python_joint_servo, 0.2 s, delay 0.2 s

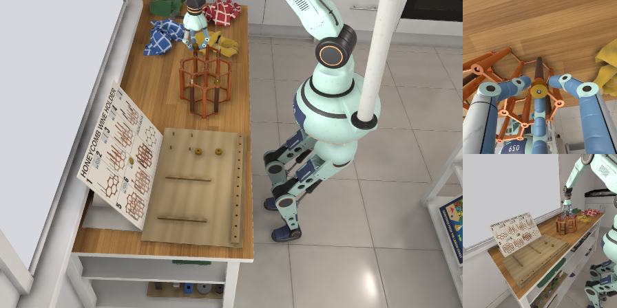R joints 35 33 90 6 50 104, 436 -308 170, 0 0 -100, -79 -61 0, 32, tips 0 -24 147, 21 12 147, -21 12 147. Torso joints 268. Base. Camera 570 1184 1189, -14 -65 -75, -99 15 6
arm.servo_j([0.602, 0.575, 1.578, 0.107, 0.874, 1.813])
arm.gripper.move(0.032)
arm.move_thumb(0.000, -0.024, 0.147)
arm.move_index(0.021, 0.012, 0.147)
arm.move_middle(-0.021, 0.012, 0.147)
torso.move(0.268)
base.move(0.000, 0.000, 0.000)

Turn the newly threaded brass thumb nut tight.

arm.servo_j([0.601, 0.575, 1.580, 0.104, 0.871, 0.940])
